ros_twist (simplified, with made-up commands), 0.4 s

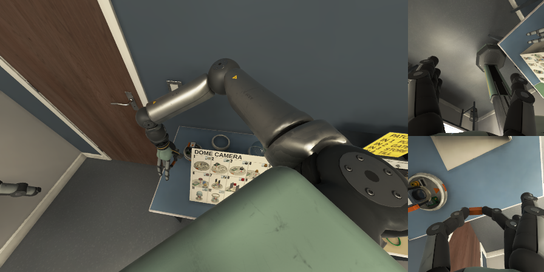R 485 -74 124, -10 -8 -99, -55 84 -1, 21, tips 0 -21 144, 23 84 143, 0 18 146, -23 78 145. L 382 302 466, 0 0 -100, 0 -100 0, 126, tips 0 76 145, 23 -74 147, 0 -74 147, -23 -74 147. Base. Camera 121 -36 757, 53 -33 -78, -52 -86 0

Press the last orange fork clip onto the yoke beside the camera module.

right_twist: {linear: {x: 0.081, y: -0.219, z: 0.015}, angular: {x: 0.00, y: 0.01, z: 0.31}}
right_gripper: {position: 0.006}
right_thumb: {thumb_x: 0.000, thumb_y: 0.000, thumb_z: 0.000}
right_index: {index_x: 0.000, index_y: 0.003, index_z: -0.002}
right_middle: {middle_x: 0.000, middle_y: 0.000, middle_z: 0.000}
right_ring: {ring_x: 0.000, ring_y: 0.000, ring_z: 0.000}
left_twist: {linear: {x: -0.001, y: -0.001, z: 0.001}, angular: {x: 0.00, y: 0.00, z: 0.00}}
left_gripper: {position: 0.126}
left_thumb: {thumb_x: 0.000, thumb_y: 0.000, thumb_z: 0.000}
left_index: {index_x: 0.000, index_y: 0.000, index_z: 0.000}
left_middle: {middle_x: 0.000, middle_y: 0.000, middle_z: 0.000}
left_ring: {ring_x: 0.000, ring_y: 0.000, ring_z: 0.000}
cmd_vel: {linear: {x: 0.000, y: 0.000}, angular: {z: 0.000}}
